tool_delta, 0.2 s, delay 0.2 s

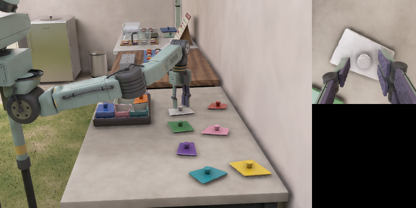R 88 543 1455, 0 100 -1, 84 0 54, 44. Base. Camera 1409, -1 35 94, 100 4 0

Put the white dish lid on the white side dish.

R500500514500500500457 B500500500
